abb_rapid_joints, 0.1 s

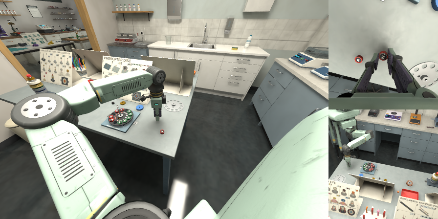R joints -19 110 87 103 70 88 -140, 630 -278 51, 0 0 -100, 83 -55 0, 22. Torso joints 612. Base. Head -34 40. Camera 226 -48 492, 63 -43 -64, -56 -83 0
MoveAbsJ [-19.2,110.2,87.3,102.6,69.8,87.9,-140.1], vmax, fine, tool0;
g_MoveTo 22.3;
Set_torso [612.5];
Set_base [0.0,0.0,0.0];
Set_head [-34.4,40.1];

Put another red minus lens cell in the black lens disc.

MoveAbsJ [-21.7,109.7,83.4,102.0,69.3,91.9,-121.7], vmax, fine, tool0;
g_MoveTo 0.2;
Set_base [0.1,0.1,0.0];
